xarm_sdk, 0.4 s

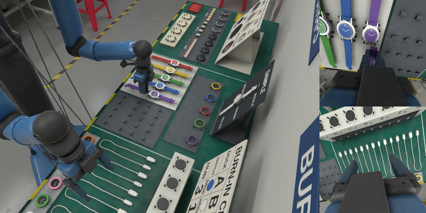R 527 -227 191, 39 0 -92, -2 -100 0, 94. L 381 262 39, 0 -1 -100, 7 -100 1, 19. Camera 796 -383 858, -29 56 -78, 88 48 2
right.set_servo_cartesian([527.0, -226.8, 191.0, -179.9, -22.7, -1.0])
right.set_gripper_position(850)
left.set_servo_cartesian([381.1, 261.7, 39.4, 179.4, 0.1, 4.0])
left.set_gripper_position(171)

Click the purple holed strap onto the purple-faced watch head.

right.set_servo_cartesian([527.0, -227.0, 190.9, -179.9, -22.6, -1.0])
left.set_servo_cartesian([381.0, 275.1, 29.9, 180.0, 0.0, 3.9])
left.set_gripper_position(0)
